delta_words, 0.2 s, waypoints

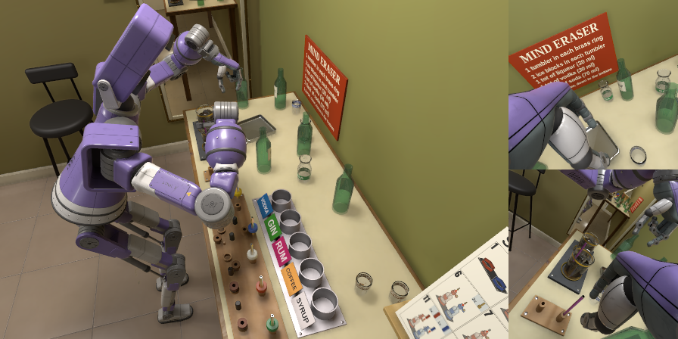R -145 754 952, -2 100 6, -18 -6 98, 13, tips 15 27 124, 15 67 126, 6 43 74, -10 40 66. L -116 679 1178, 2 98 -22, -96 -4 -28, 27, tips 15 -14 125, 15 -69 126, 6 -43 75, -10 -40 66. Base. Camera 956, -3 69 73, 100 4 0

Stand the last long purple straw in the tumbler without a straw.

R right 52 down 2 near 91 tipaway 0 close 1t500500500i500500500m500500499r500500500 L left 18 down 28 near 92 tipaway 5 ccw 11 tipleft 2 close 13t501487499i501510498m500500498r500499499 B500500500
